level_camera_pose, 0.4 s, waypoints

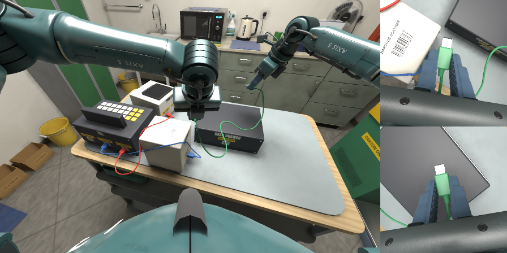R 245 286 515, -27 93 26, 68 -1 73, 17. L 15 290 338, -1 91 42, 100 0 4, 17. Base. Head 0 45. Camera 541, 0 71 71, 100 0 0
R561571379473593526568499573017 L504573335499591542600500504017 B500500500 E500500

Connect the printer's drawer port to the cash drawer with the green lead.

R561572379473593526568499573009 L532600332511587548598499478009
